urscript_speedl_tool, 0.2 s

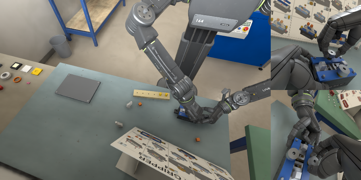R 249 615 256, -2 100 0, 82 2 -57, 14, tips 12 26 104, 20 52 105, 5 53 104, -8 34 48, -18 34 44. L 291 647 268, -81 53 26, 31 0 95, 35, tips 13 -8 104, 13 -72 105, 5 -37 52, -8 -36 47, -18 -36 43. Base. Camera 677, -1 84 54, 100 1 0

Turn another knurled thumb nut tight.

speedl(in_tool([-0.005, 0.003, -0.004, -0.01, -0.01, 0.87]), a=5) # right
rq_move(254) # right
set_thumb([0.002, -0.014, 0.006]) # right
set_index([0.000, 0.011, 0.000]) # right
set_middle([0.002, 0.006, -0.001]) # right
set_ring([-0.005, 0.004, -0.003]) # right
set_little([0.000, 0.000, 0.000]) # right
speedl(in_tool([0.000, 0.000, 0.000, 0.00, 0.00, 0.00]), a=5) # left
rq_move(192) # left
set_thumb([-0.001, 0.009, 0.000]) # left
set_index([-0.002, -0.011, 0.004]) # left
set_middle([0.000, 0.000, 0.000]) # left
set_ring([0.000, 0.000, 0.000]) # left
set_little([0.000, 0.000, 0.000]) # left
set_base([0.000, 0.000, 0.00])
